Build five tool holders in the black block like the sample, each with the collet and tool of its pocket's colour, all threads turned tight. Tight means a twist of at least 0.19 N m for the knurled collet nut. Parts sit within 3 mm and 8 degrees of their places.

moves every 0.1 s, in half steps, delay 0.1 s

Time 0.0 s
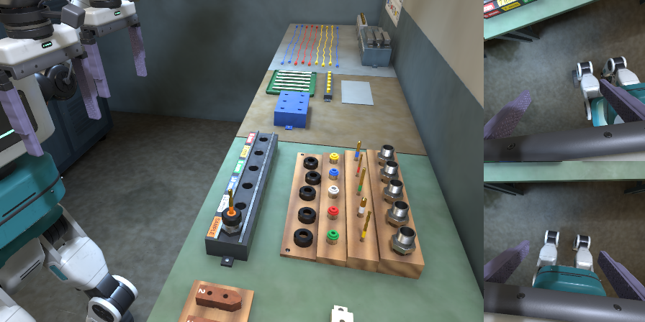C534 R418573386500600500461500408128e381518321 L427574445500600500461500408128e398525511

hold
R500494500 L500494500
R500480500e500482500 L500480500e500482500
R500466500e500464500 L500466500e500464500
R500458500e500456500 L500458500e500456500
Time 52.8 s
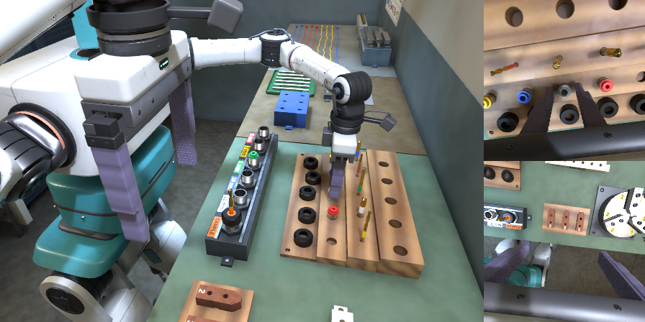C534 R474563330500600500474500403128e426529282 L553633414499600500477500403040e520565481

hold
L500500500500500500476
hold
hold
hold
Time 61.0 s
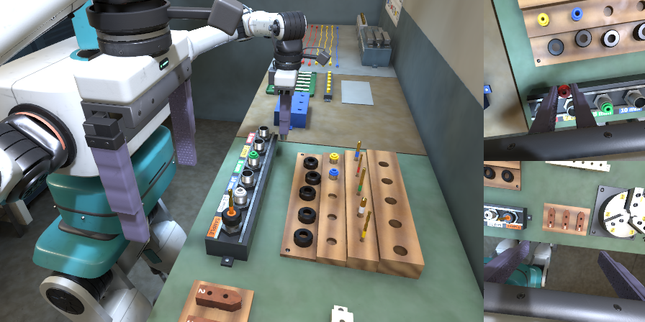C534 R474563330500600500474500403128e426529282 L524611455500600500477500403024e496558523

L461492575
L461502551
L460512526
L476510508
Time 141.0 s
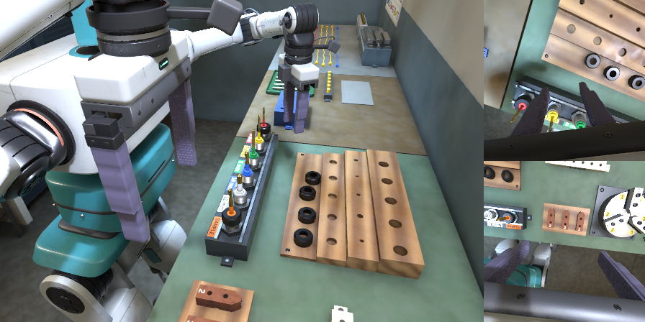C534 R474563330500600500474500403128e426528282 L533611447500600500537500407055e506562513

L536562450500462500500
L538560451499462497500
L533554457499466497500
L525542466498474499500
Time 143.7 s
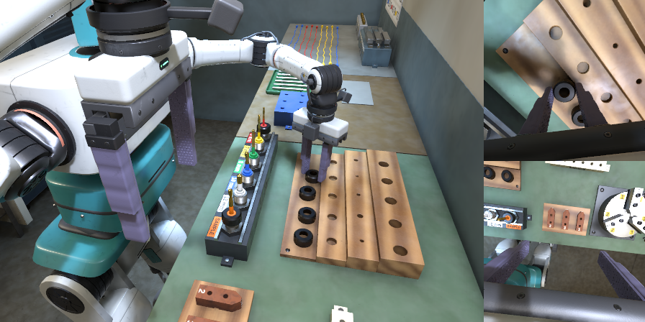C534 R474563330500600500474500403128e426528282 L544635433500600500573500431041e513571501

L481426511500464500500
L476440515500464500500
L468450519500462500500
L460450524500462500500e487474527
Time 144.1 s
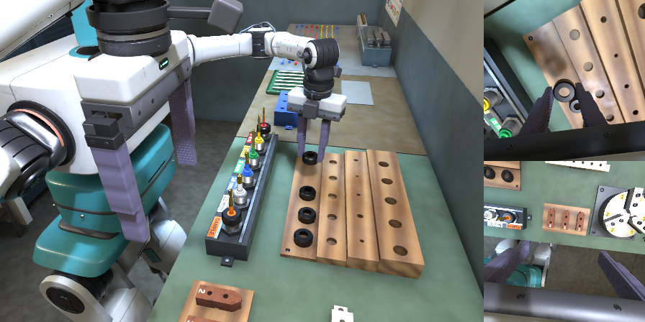C534 R474563330500600500474500403128e426528282 L540621435500600500588500452041e512566503

L455446528499462502500e482472527
L453446526499462502500e482476527
L453446526501462503500e482468524
L455446528502462501500e479456524
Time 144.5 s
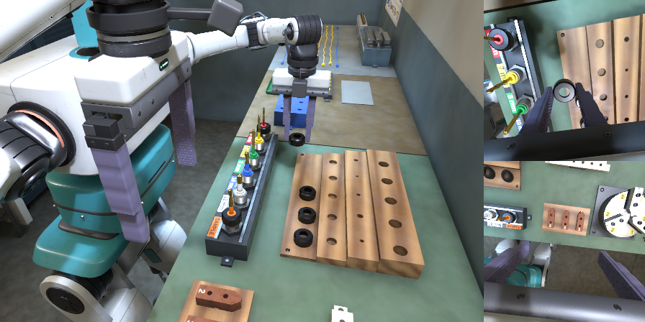C534 R474563330500600500474500403128e426528282 L531609440501600499598499479041e508561510

L455450528502462501500
L458456523499462502500
L454466525499462502500
L443474534502464501500
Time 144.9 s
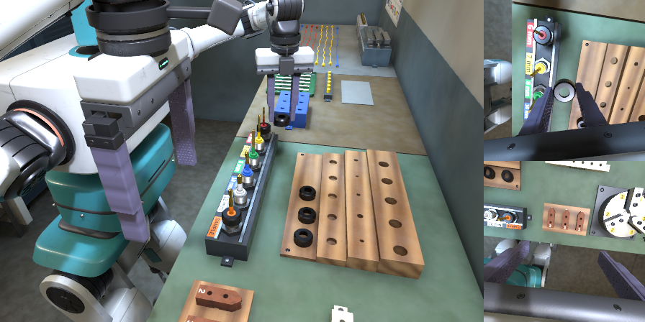C534 R474563330500600500474500403128e426528282 L521598446500600500600500508041e504554515

L442484536500468500500
L452496528500474500500
L472502517501484503500
L488502507501492503500
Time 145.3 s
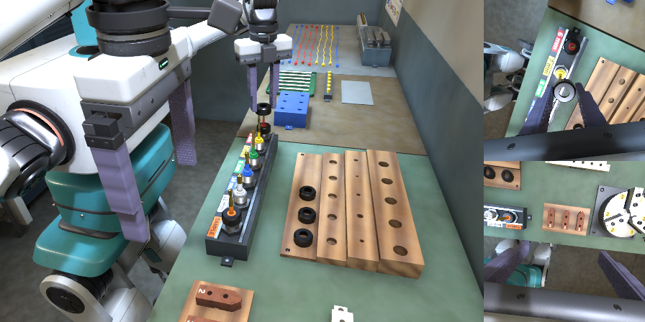C534 R474563330500600500474500403128e426528282 L510595453501600500595499532041e497553522

hold
hold
L500498500500456500500
L500500500500414500500e495492504
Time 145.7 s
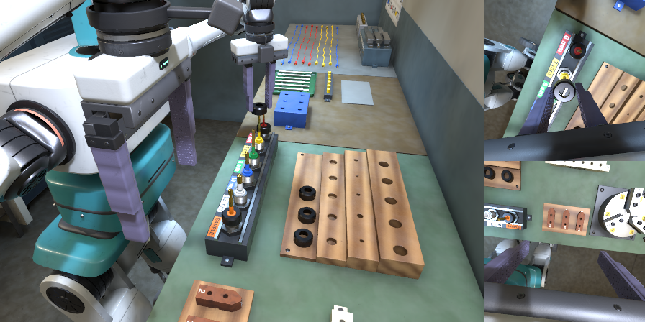C534 R474563330500600500474500403128e426528282 L508595454500600500592500539041e496553523

L501508498500430500500
L500520500500464500500
L500534500500474500500
L500544500500470500500
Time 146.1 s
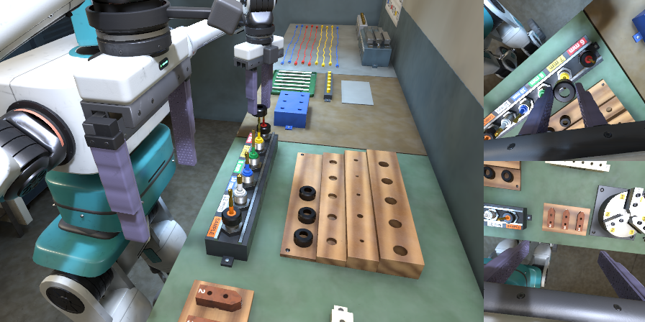C534 R474563330500600500474500403128e426528282 L508597453500600500568500573041e495553524

L500546500500466500500
L500546500500466500500
L500546500498466499500
L500544500498468499500
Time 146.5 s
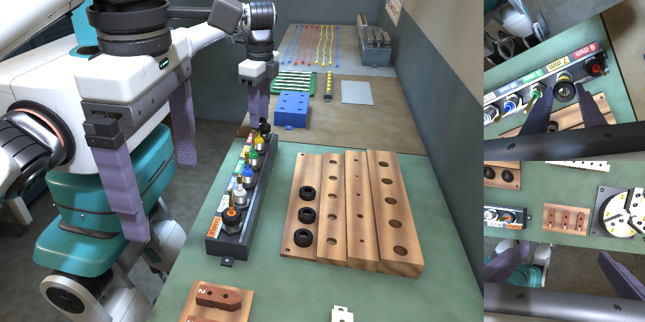C534 R474563330500600500474500403128e426528282 L508607453500600500548500588041e494556525

L500534500500474500500
L500524500500482500500
L501518498501486498500
L500518500501488498500
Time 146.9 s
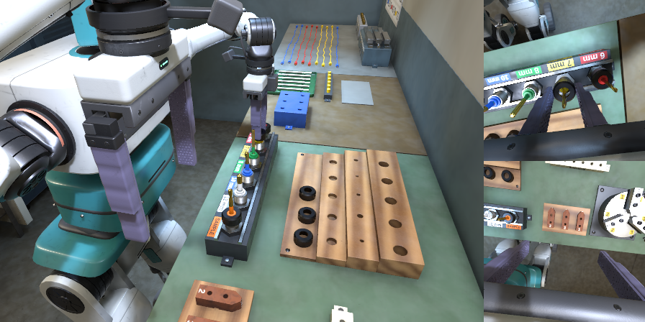C534 R474563330500600500474500403128e426528282 L508616453500600500528500596041e493559526

L500516500500488500500
L500514500499496502500
L500508500500538500500e498498503
L500502500500582500500e498498503
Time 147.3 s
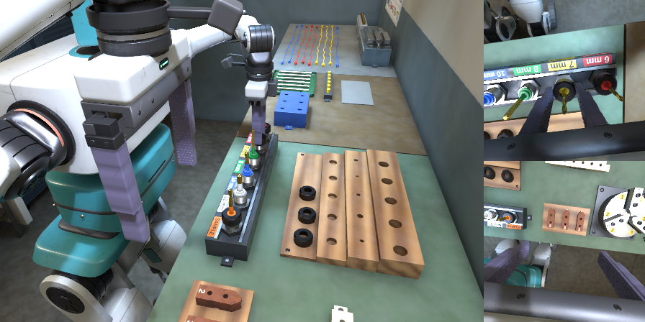C534 R474563330500600500474500403128e426528282 L508619453500600500526500597042e493560527

L500500500500602500500
L500500500500606500500
L500500500501606498500
L500500500501606498500e500496500
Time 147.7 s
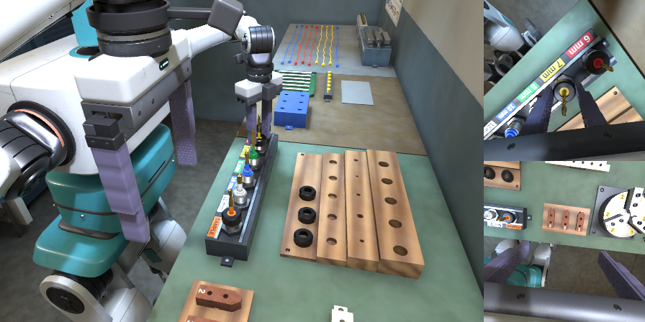C534 R474563330500600500474500403128e426528282 L508619453500600500580500561041e493560527

L500500500500606500500
L500500500500606500500
L500500500500606500500
L500500500501606498500
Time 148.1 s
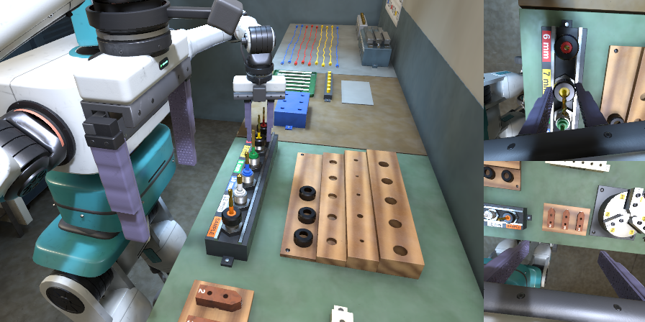C534 R474563330500600500474500403128e426528282 L508619454500600500597500476041e493561527

L500500500501606498500
L500500500500606500500e499500502
L500500500500606500500
L500500500500606500500
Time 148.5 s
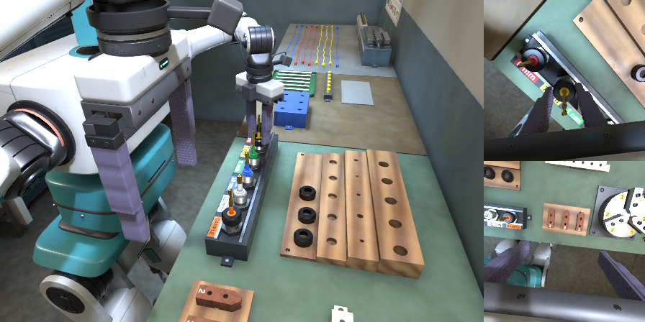C534 R474563330500600500474500403128e426528282 L508619454500600500559500419041e493561526

L500500500500606500500e499500502
L500500500500606500500
L500500500500606500500
L500500500500606500500
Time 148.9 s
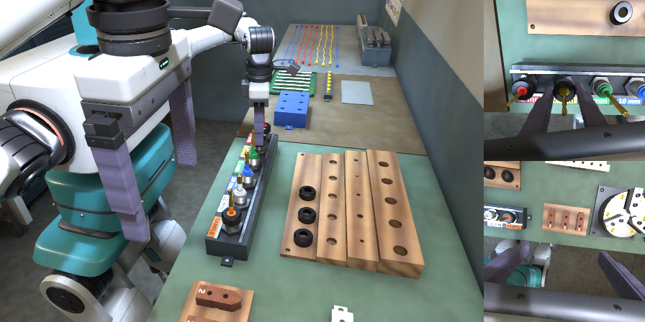C534 R474563330500600500474500403128e426528282 L508619453500600500484500401041e493561526

L500500500500606500500e498498499
L500502500500600500510
L500502500500562500508
L500500500500522500500
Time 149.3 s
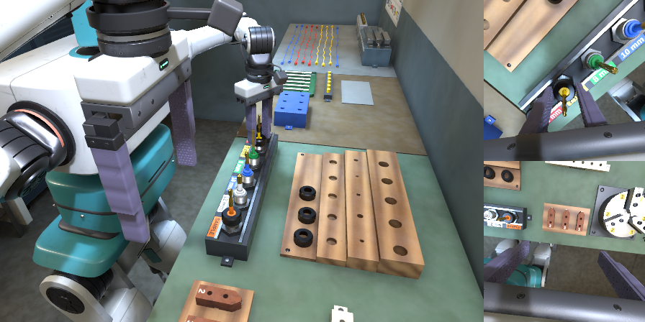C534 R474563330500600500474500403128e426528282 L508619453500600500416500446041e493562526

hold
hold
hold
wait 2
L500502500500454500500
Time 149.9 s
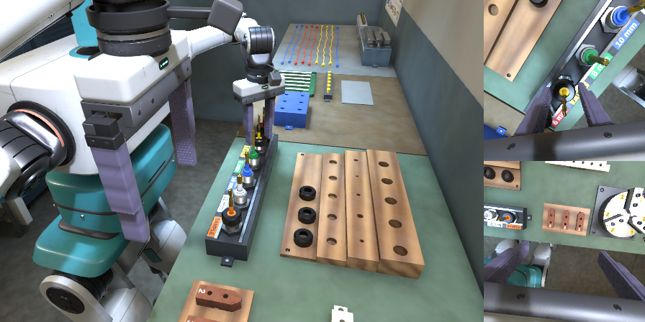C534 R474563330500600500474500403128e426528282 L508619453500600500414500449049e493562526

L500502500500408500500
L500500500500390500500
L500500500500390500500e498494503
L500500500500390500500
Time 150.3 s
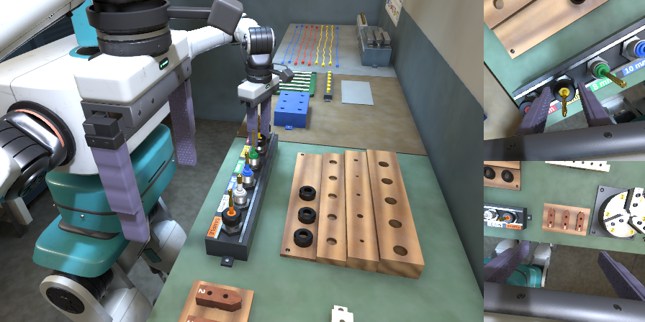C534 R474563330500600500474500403128e426528282 L508620453500600500453500412049e493562526

L500500500500390500500
L500500500500388500500
L500500500498388499500
L500500500498390499500e495494504
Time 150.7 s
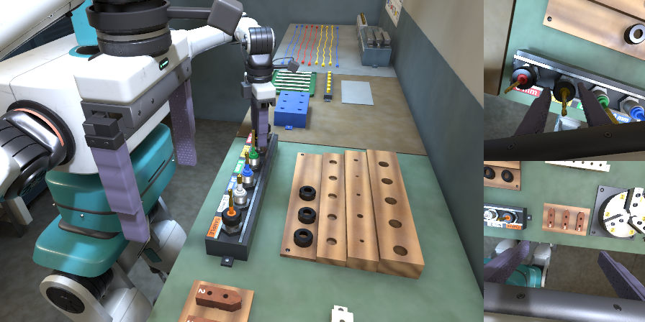C534 R474563330500600500474500403128e426528282 L508620453500600500533500406049e494561526

L500500500500390500500
L500500500499390502500
L500500500499390502500
L500500500500388500500
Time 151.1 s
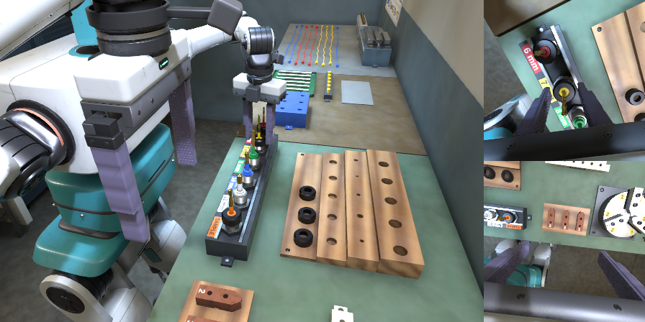C534 R474563330500600500474500403128e426528282 L508620453500600500592500461049e493561526

L500500500500388500500e498492499
L500500500498390499500
L500500500498390499500
L500500500500390500500
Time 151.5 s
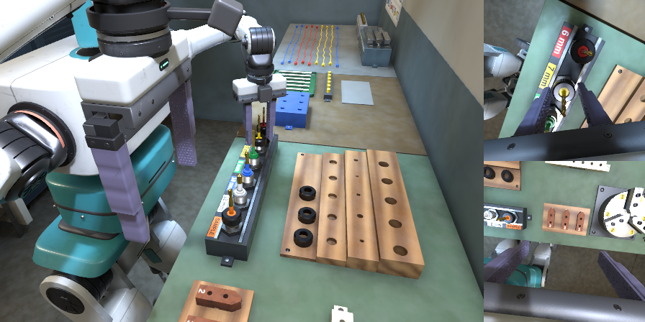C534 R474564330500600500474500403128e426528282 L508620453500600500591500542049e493560527

L500500500500390500500
L500500500500390500500
L500502500500388500500e499490502
L500500500500388500500
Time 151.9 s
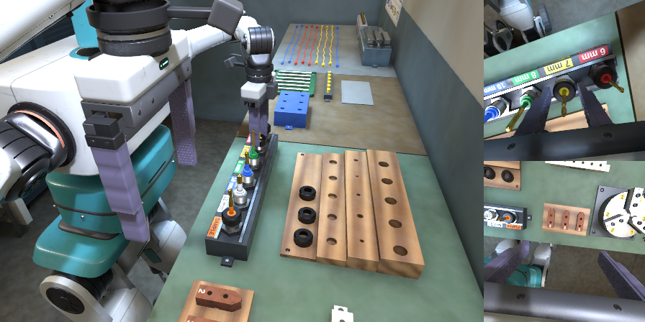C534 R474563330500600500474500403128e426528282 L508620453500600500531500595049e493560527

L500500500500390500500
L500502500500390500500
L500500500500390500500
L500500500500390500500
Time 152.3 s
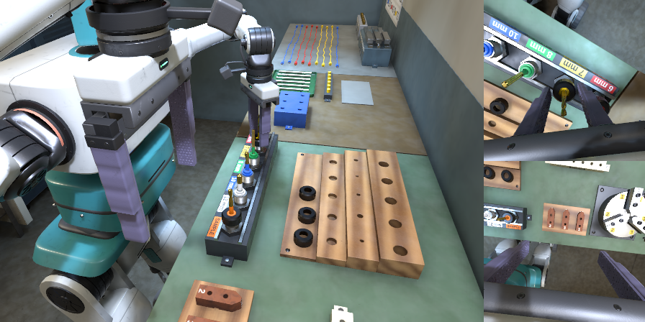C534 R474563330500600500474500403128e426528282 L508620454500600500450500587049e493559527

L500500500499396502483
L500500500500432500500
L500500500500472500500
hold
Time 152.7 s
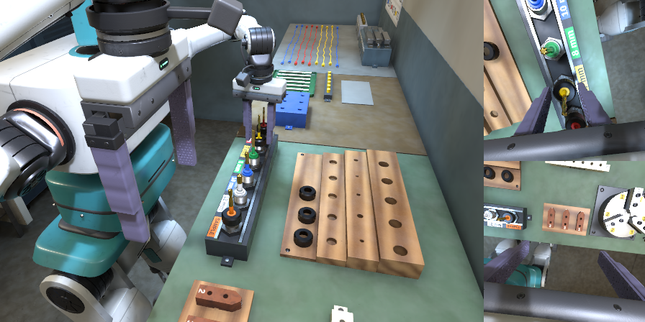C534 R474563330500600500474500403128e426528282 L508620454500600500406500534049e493560527

hold
hold
hold
L500500500500546500500e499496502
L500500500500594500500
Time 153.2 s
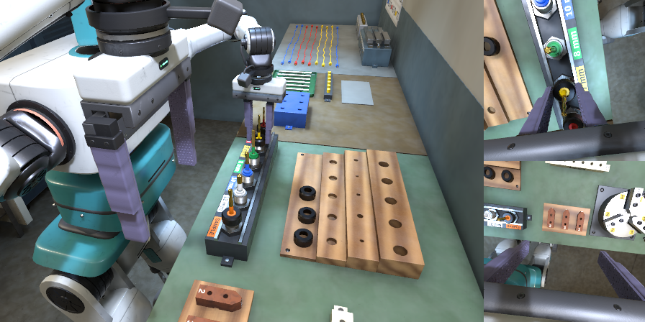C534 R474563330500600500474500403128e426528282 L508620454500600500406500535041e493560527

L500500500500610500500
L500500500500610500500
L500500500500612500500e499498497
L500500500500612500500
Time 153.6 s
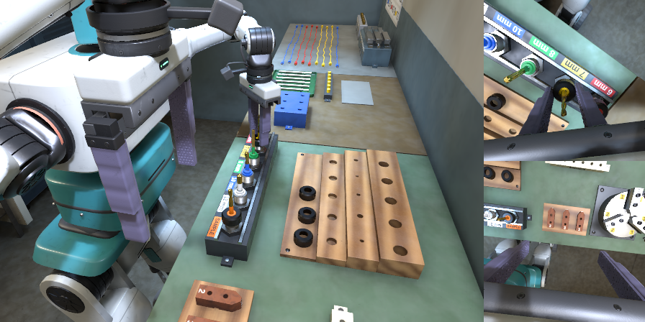C534 R474563330500600500474500403128e425527282 L508620453500600500462500592041e493560527

L500500500500612500500
L500500500501612498500
L500500500501610498500e501496498
L500500500500610500500
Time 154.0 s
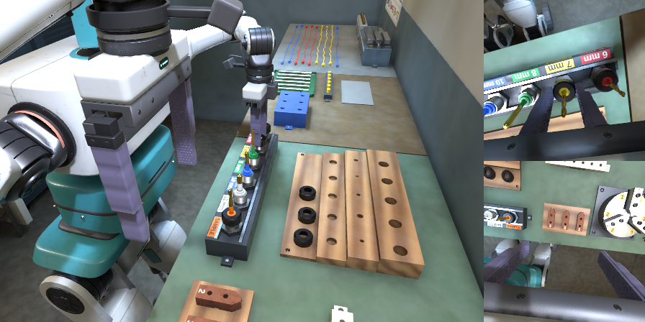C534 R474563330500600500474500403128e426528282 L508620453500600500552500585041e493560527

L500500500500612500500
L500500500500612500500
L500500500501612498500
L500500500501612498500
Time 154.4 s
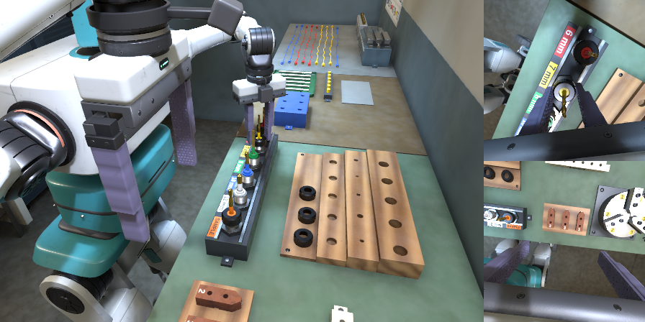C534 R474563330500600500474500403128e426528282 L508620453500600500596500529041e493560527

L502500501500610500500e499498502
L502500501500610500500
L500500500501612498500
L500500500501612498500
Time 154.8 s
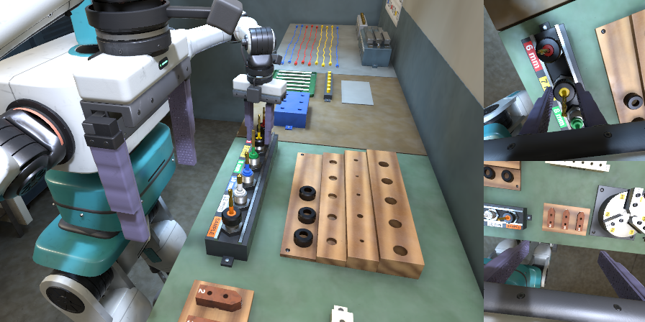C534 R474563330500600500474500403128e425528282 L508620453500600500586500448041e493561527

L500500500500612500500
L500500500500612500500e497496501
L500500500500610500500
L500500500500610500500
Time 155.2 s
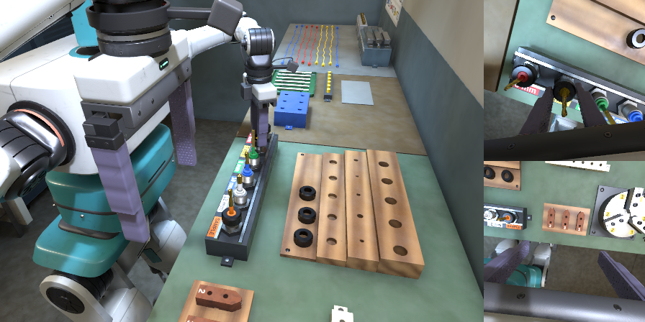C534 R474564330500600500474500403128e426528282 L508620453500600500519500402041e493561526

L500500500500612500500
L500500500500612500500
L500500500500612500500e499498502
L500500500500604500510
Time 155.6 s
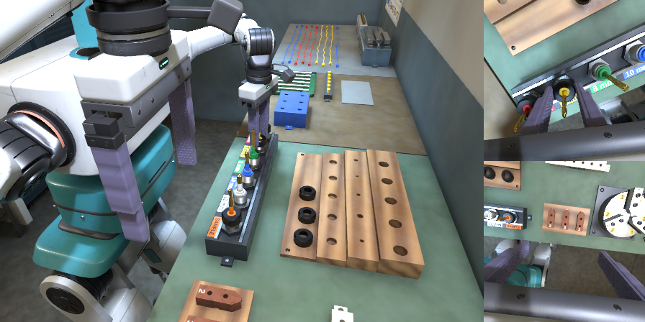C534 R474563330500600500474500403128e426528282 L508620454500600500440500420041e493562526

L500500500500564500509
L500500500500522500500
L500500500500504500500
hold
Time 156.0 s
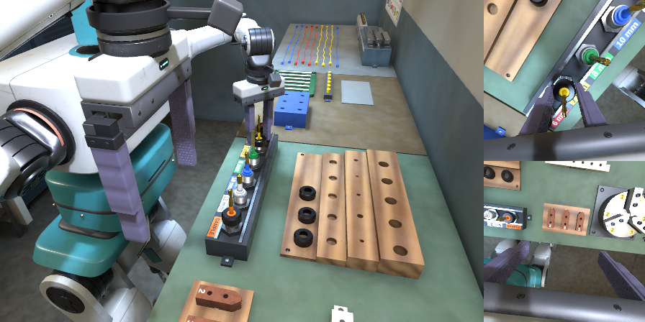C534 R474563330500600500474500403128e426528282 L508620454500600500414500449047e493562527

hold
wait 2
L500500500500454500500
L500500500500408500500
L500500500500390500500
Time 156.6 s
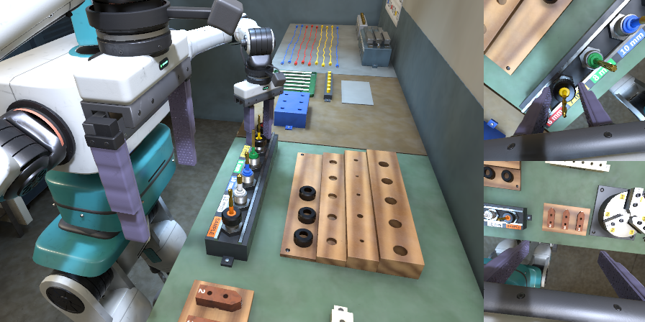C534 R474563330500600500474500403128e426528282 L508620454500600500435500424050e493562526

L500500500500390500500e498492499
L500500500500390500500
L501498498500388500500
L500500500498388499500
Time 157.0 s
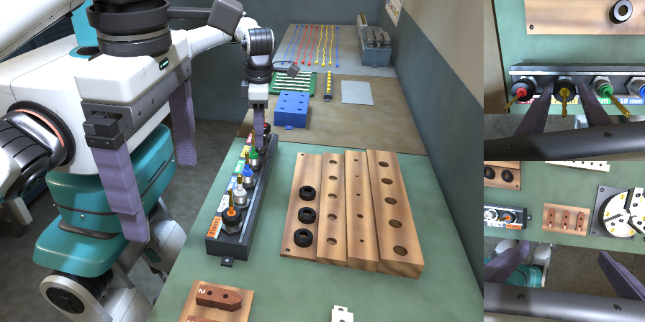C534 R474563330500600500474500403128e426528282 L508620454500600500502500400050e493561526

L500500500498390499500
L500500500499390502500
L500500500499390502500e499494497
L500500500500390500500
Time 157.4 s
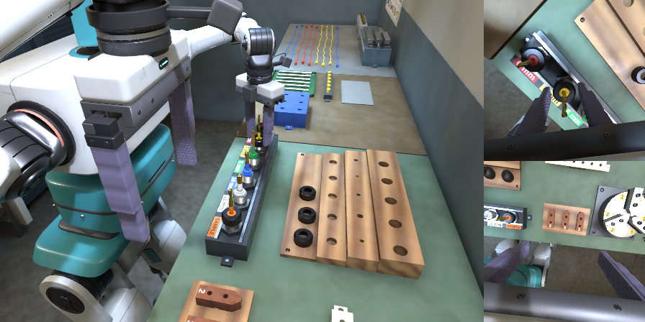C534 R474563330500600500474500403128e426528282 L508620454500600500576500434050e493561526

L500500500500390500500
L500500500500388500500
L500500500500388500500
L500500500498390499500e495494504
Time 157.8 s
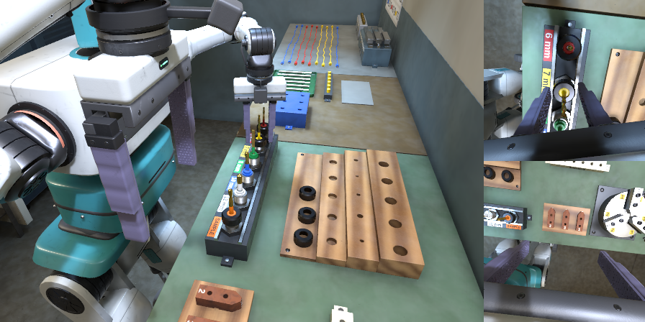C534 R474563330500600500474500403128e426528282 L508620454500600500597500522050e493561526

L500500500498390499500
L500500500500390500500
L500502500500390500500
L500500500500388500500
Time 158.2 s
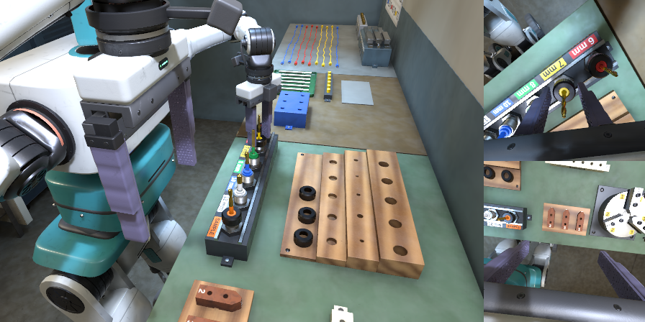C534 R474563330500600500474500403128e426528282 L508620453500600500550500587050e493560527

L500500500500388500500e499492502
L500500500500390500500
L500500500500390500500
L500500500500390500500
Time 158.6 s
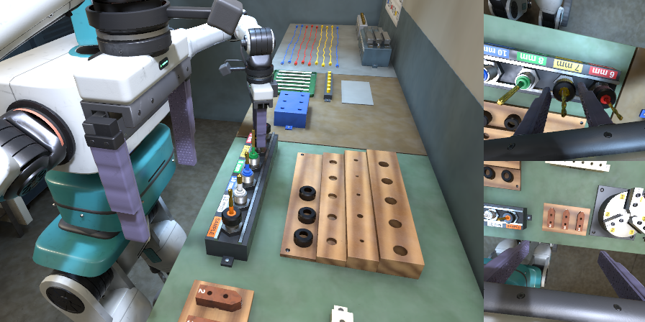C534 R474563330500600500474500403128e426528282 L508620453500600500469500595050e493560527

L500500500500390500500
L500500500500390500500
L500500500500396500483e498492503
L500500500500432500500
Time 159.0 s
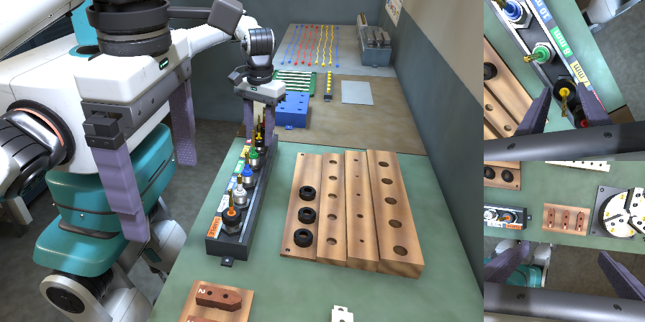C534 R474563330500600500474500403128e426528282 L508620453500600500414500551050e493560527

L500498500500472500500
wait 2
L500500500
hold
L500500500500500500490
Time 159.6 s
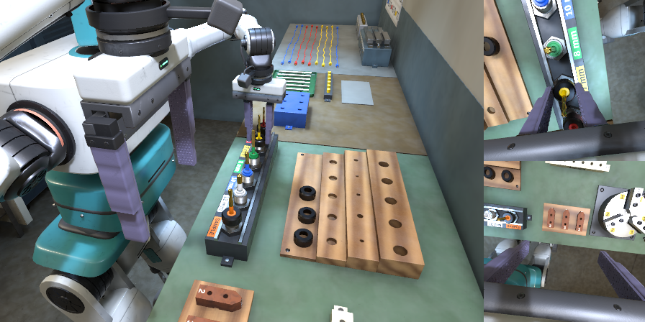C534 R474563330500600500474500403128e426528282 L508620454500600500405500531041e493559527

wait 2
L500500500500546500500
L500500500500594500500
L500500500500610500500
L500500500500610500500
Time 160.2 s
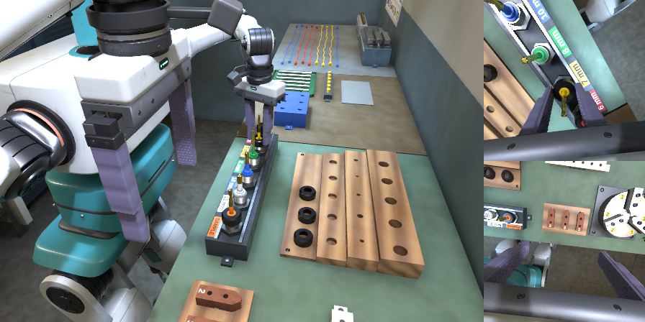C534 R474563330500600500474500403128e426528282 L508620454500600500428500569041e493559527

L500500500500612500500
L500500500500612500500e499496497
L500500500500610500500
L500500500500610500500
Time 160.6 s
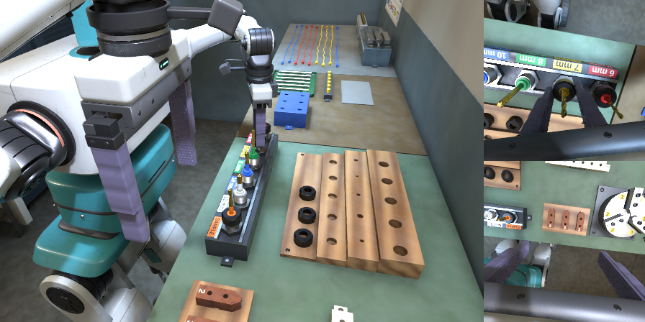C534 R474564330500600500474500403128e426528282 L508620453500600500503500600041e493560527

L500500500500612500500
L500500500500612500500
L500500500501612498500e501498498
L500500500501612498500
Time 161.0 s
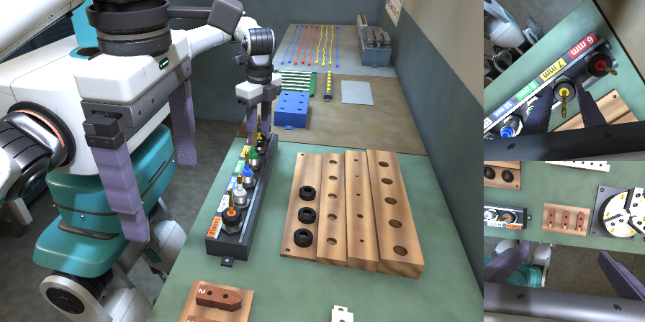C534 R474563330500600500474500403128e426528282 L508620453500600500576500565041e493561527

L500500500500612500500
L500500500500610500500
L500500500501610498500
L500500500501612498500e501498498
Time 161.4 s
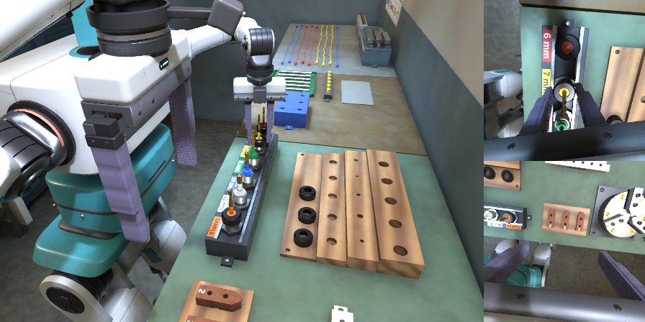C534 R474563330500600500474500403128e426528282 L508620453500600499599500488041e493561527

L502500501501612498500
L502500501500612500500
L500500500500612500500
L500500500501610498500e500496500
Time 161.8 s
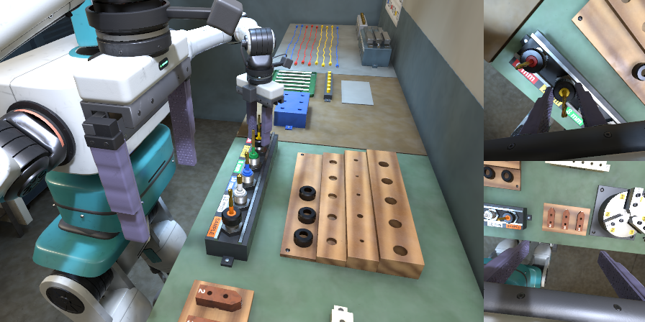C534 R474563330500600500474500403128e426528282 L508620454500600500548500412041e493562527

L500500500501610498500
L500500500500612500500
L500500500500612500500
L500500500500612500500
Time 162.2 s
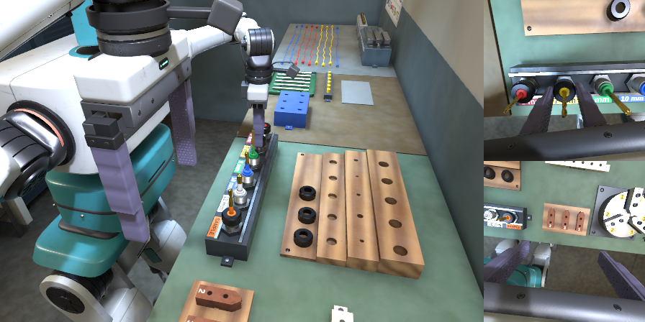C534 R474563330500600500474500403128e426528282 L508620454500600500477500403041e493561527

L500500500500612500500
L500500500500604500510e497496501
L500500500500564500509
L500500500500522500500
